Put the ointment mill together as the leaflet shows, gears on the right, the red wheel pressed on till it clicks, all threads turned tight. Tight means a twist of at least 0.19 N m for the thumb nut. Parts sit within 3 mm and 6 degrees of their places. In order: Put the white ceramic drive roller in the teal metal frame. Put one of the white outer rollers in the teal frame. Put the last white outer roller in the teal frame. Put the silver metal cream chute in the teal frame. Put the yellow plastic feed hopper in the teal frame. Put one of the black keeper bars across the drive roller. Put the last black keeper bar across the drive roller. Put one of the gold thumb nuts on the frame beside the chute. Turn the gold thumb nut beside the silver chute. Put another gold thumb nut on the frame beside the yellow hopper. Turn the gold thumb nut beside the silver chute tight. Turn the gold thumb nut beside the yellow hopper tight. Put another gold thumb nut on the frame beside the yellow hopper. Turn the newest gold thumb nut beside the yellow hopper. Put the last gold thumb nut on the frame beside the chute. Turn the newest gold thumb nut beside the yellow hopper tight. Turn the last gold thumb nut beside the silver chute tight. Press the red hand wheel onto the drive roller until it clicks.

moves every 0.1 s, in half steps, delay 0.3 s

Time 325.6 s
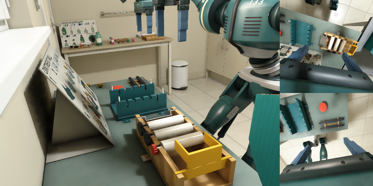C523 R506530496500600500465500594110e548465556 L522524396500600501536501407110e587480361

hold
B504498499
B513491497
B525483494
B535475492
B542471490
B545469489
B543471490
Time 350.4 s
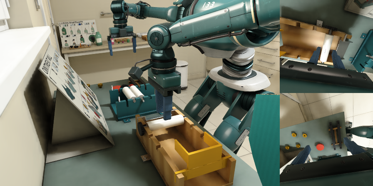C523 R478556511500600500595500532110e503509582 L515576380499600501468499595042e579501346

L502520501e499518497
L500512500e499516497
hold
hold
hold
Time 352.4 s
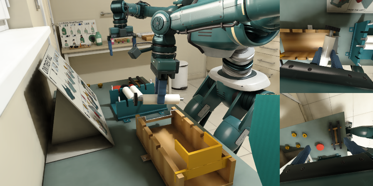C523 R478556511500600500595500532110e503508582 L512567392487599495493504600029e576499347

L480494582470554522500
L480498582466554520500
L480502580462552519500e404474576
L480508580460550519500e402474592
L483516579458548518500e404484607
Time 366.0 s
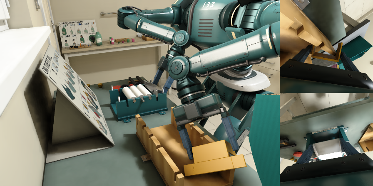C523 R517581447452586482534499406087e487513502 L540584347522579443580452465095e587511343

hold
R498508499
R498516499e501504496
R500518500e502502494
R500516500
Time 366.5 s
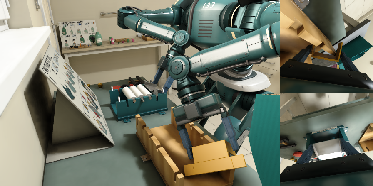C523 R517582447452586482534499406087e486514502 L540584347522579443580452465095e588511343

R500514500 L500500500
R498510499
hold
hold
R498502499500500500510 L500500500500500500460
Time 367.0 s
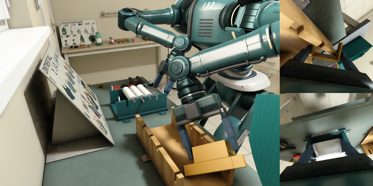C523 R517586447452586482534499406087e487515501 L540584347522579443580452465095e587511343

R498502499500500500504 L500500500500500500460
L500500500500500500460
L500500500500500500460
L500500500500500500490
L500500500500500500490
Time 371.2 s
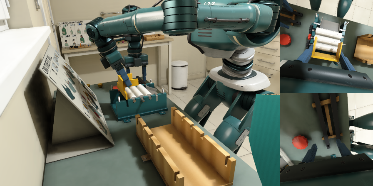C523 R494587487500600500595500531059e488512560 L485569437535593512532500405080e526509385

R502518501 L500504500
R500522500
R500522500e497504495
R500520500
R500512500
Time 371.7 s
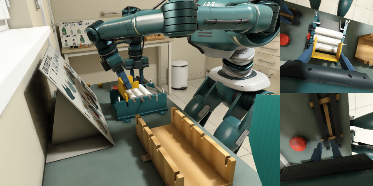C523 R495590487500600500595500530029e488514559 L485571437535593512532500405080e526510385

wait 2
R500500500
L500500500
L500508500
L500514500
L500518500
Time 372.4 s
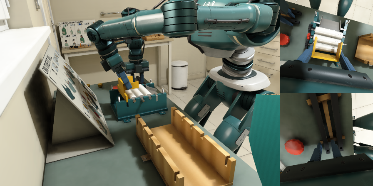C523 R495594487500600500595500530029e487515559 L485571437535593512532500405080e526510385

L500518500
L500516500
L500510500
hold
hold
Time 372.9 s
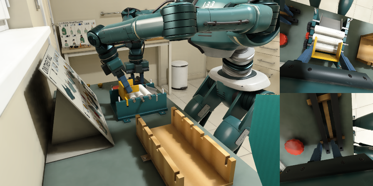C523 R495594487500600500595500530029e487515559 L485575437535593512532500405080e525512385

R500500500500500500470 L500502500500500500510
L500502500500500500508
hold
hold
hold
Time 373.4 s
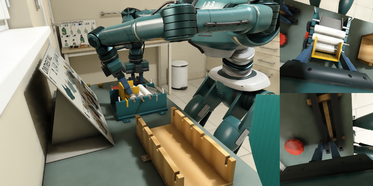C523 R495594487500600500595500530020e487515559 L485576437535593512532500405089e525513385

hold
R500488500 L494486498
R500466500 L487464496e498478508
R504444489500492500500 L482446492e496466511
R509432471500480500500 L483442488498500499500
R514430456500468500500 L500446468493486502500
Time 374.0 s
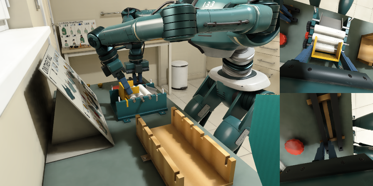C523 R495593487500600500595500530012e487515559 L485575437535593512532500405088e525513386

R518438451500456500500 L529456438484464503500
R521444448500450500500 L554470412477440507500
R521450444500448500500e490468440 L568482402472422510500
R521454442500448500500 L572488402472414510500
R522458440500448500500 L574492402473410510500
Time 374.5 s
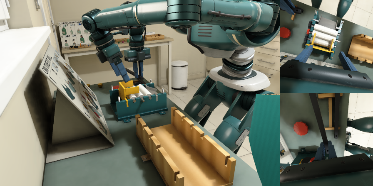C523 R498577480500600500586500551012e486507553 L485561429533594511544495410088e529503381

R522462438498448499500 L574496402475408511500e615478426
R523466436498448499500 L576496403479408512500e620486436
R524470434499448502500 L576494403483408513500e628500443
R524474434499448502500 L574494402485408514500
R524480432498448499500 L570494407487422513500
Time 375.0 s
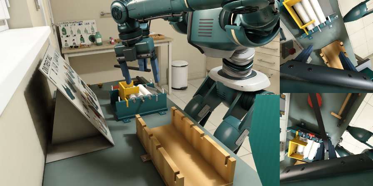C523 R503565464500600500552500585012e483500536 L503558403516599506595487471088e556495356

R525486430498448499500 L563494416493444508500
R525496430499448502500 L547494440496468505500
R527508431499448502500 L522498471
R523526436500454500500 L504498493498498499500
R517548447498462499500 L498500499
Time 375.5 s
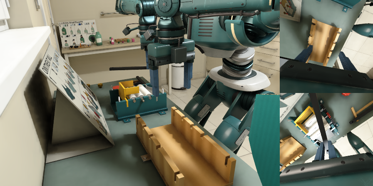C523 R510559446500600500506500600012e484499517 L522556378501600501590499543088e589501344

R512556464497474501500
R506548483
R501530496500498500500
hold
hold
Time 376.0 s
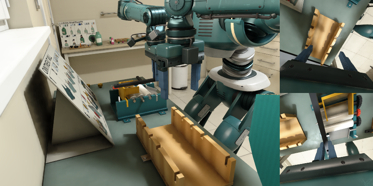C523 R515567430499600500467500595012e488505501 L525556374500600500587500548088e594503344

hold
hold
R497506501
R496512501
R497512501500502500500
R500508500
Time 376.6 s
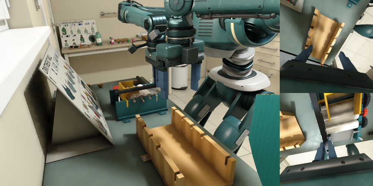C523 R515571430499600500467500594012e488507500 L525556374500600500588500548088e594503344

R500508500
R500510500
R500510500
R500510500
R500506500
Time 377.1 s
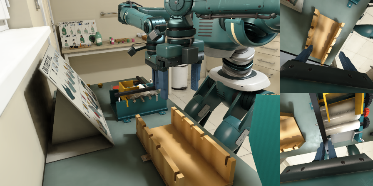C523 R515574430499600500467500595012e488509500 L525556374500600500588500548088e594503344

hold
hold
R500508500
R500518500
R500518500
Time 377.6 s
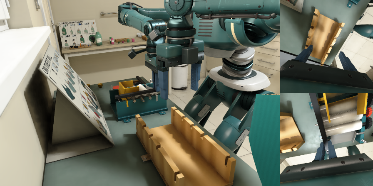C523 R515576430499600500467500594012e488510500 L525556374500600500588500548088e594503344

R499512502
R499510502
hold
hold
hold
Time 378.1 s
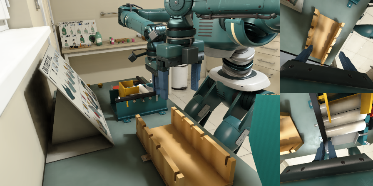C523 R515579430499600500467500594012e488511499 L525556374500600500588500548088e594503344

R499500502502500501510
R499500502502500501504
hold
R501482498
R500460500
R498448520500510500500
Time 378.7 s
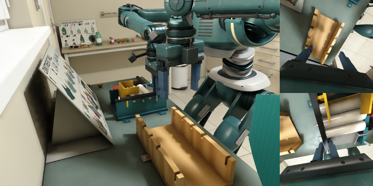C523 R515579430499600500467499594022e488511499 L525556374500600500588500548088e594503344

R493448548500524500500e486462548
R487460578500548500500e480466575
R484474600500572500500e478472598
R480490611501584498500e482482612
R481500616501590498500e491486617
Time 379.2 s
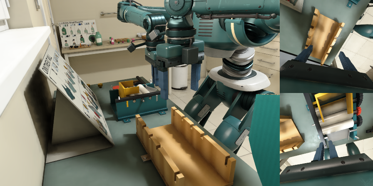C523 R514569435499600500475499597016e486505504 L525556374500600500588500548088e594503344

R481510616503590499500
R481518616503590499500
R482530614502590501500
R481542610502590501500
R485556590503574499500
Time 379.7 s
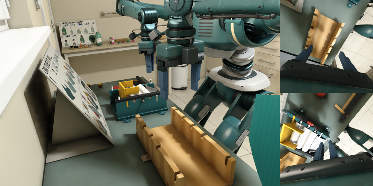C523 R510567464500600500548500588016e483501534 L525556374500600500588500548088e594503344

R490568564503554499500
R495564536502530501500e508528526
R498550514
R499528502500502500500
hold
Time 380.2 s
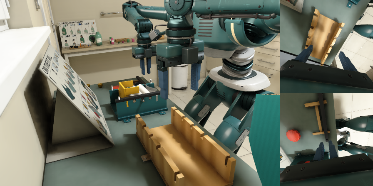C523 R506579489500600500594500535016e489508561 L525556374500600500588500548088e594503344

hold
R500514500500500500513
R500528500
R500532500
R500526500
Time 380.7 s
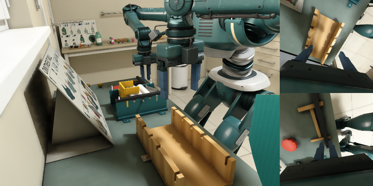C523 R505586491500600500595500530016e489511562 L525556374500600500588500548088e594503344

R500522500
R500520500
R500512500
hold
hold
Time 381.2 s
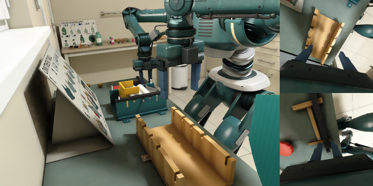C523 R505593491500600500595500530029e488515560 L525556374500600500588500548088e594503344

R500500500499500502470
hold
hold
hold
hold
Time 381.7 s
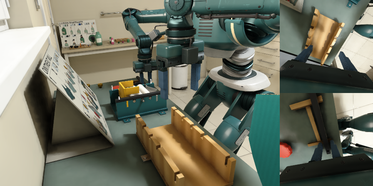C523 R505595491500600500595500530021e488516560 L525556374500600500588500548088e594503344

hold
R500496500
R500476500
R501456496500496500500
R501446485500478500500
R500448475500460500500e494462475
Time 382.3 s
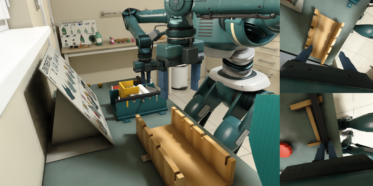C523 R505594491500600500596500530012e488516560 L525556374500600500588500548088e594503344

R500458468501450498500
R500468468500448500500
R500472468500446500500
R498472468500446500500
R498474468500446500500
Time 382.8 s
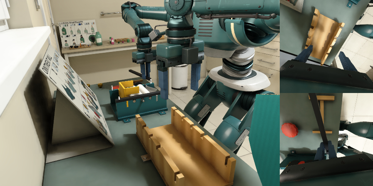C523 R505581486500600500582500557012e487508557 L525556374500600500588500548088e594503344

R500474466500446500500
R500476466500446500500
R499476464500446500500
R499478464500446500500e496482467
R499480464500446500500
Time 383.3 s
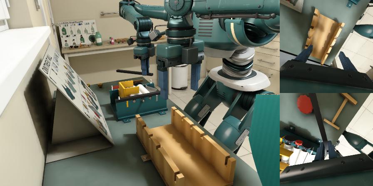C523 R505574477500600500544500590012e485504549 L525556374500600500588500548088e594503344

R499480464498446499500
R500482462498446499500
R500488456499448502500
R499496451499452502500
R500514468500470500500
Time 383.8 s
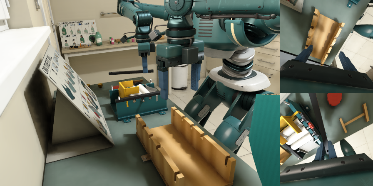C523 R505568467500600500495500600012e484501539 L525556374500600500588500548088e594503344

R499526489
R498520499
R500508500
hold
R500500500500498500500
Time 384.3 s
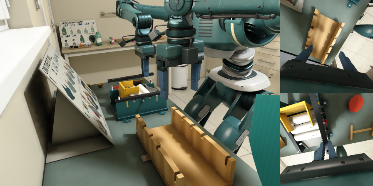C523 R505571459500600500467500595012e483504530 L525556374500600500588500548088e594503344

hold
hold
R502506501
R502510501499500502500
R502510501
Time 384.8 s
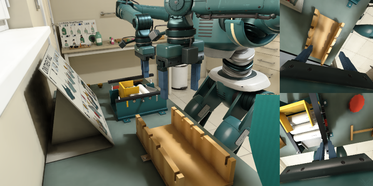C523 R505571459500600500467500594012e483504530 L525556374500600500588500548088e594503344

R500508500
R500508500
R500510500
R500510500
R500508500
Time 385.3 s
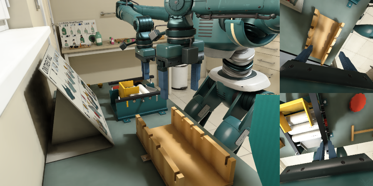C523 R505574459499600500467500594012e482505530 L525556374500600500588500548088e594503344

R500506500
R500502500
hold
hold
R500508500
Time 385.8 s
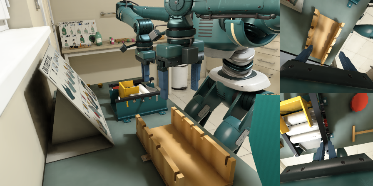C523 R505576459499600500467500594012e482506530 L525556374500600500588500548088e594503344

R500518500
R500518500
R500512500
hold
R500502500
hold
